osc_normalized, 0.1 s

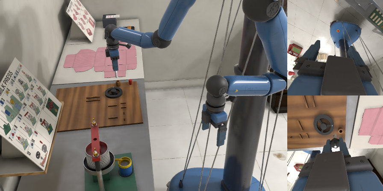R 344 -615 156, 1 -1 -100, -19 -98 1, 28. L 219 215 245, 0 0 -100, 0 -100 0, 94. Base. Camera 801 1038 1115, -29 -77 -57, -92 38 -5

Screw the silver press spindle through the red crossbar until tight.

[0.051, 0.124, 0.079, 0.010, 0.004, 0.112, 0.64, 0.000, 0.000, 0.000, 0.000, 0.000, 0.000, -1.00, 0.000, 0.000, 0.000]
